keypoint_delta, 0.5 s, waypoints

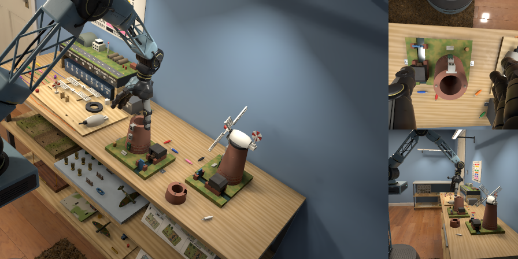R -102 884 1264, -14 99 -7, -77 -6 63, 144, tips 0 -86 179, 30 95 177, 0 82 181, -30 93 177. Base. Camera 1106, 11 58 80, 98 -18 0

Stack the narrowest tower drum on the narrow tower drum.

R506500493501500494499499507t500500497i500489501m500502497r500491501
